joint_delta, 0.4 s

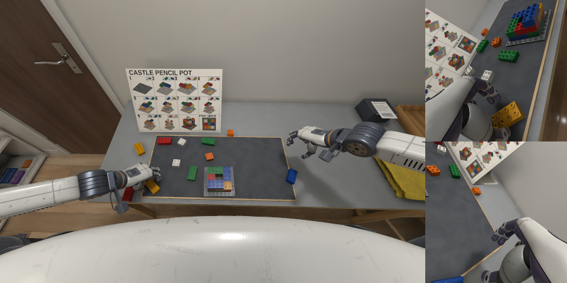R joints 77 86 -108 120 60 -28 18, 426 -337 142, 0 0 -100, 87 49 0, 55, tips 14 12 125, 24 81 126, 6 82 125, -10 40 66, -22 39 59. L joints 34 78 -85 126 24 -25 33, 328 244 54, 0 0 -100, -71 71 0, 48, tips 15 -16 125, 24 -78 126, 7 -79 125, -10 -40 66, -21 -39 59. Torso joints 760. Base. Head -1 58. Camera 119 -2 697, 53 -1 -85, -2 -100 0

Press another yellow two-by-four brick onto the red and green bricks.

R500500500500499500501501t500500500i500500500m499500500l500500500 L473478504468463516520484t500493500i500509500m500508500r500500500l500500500 B500500500
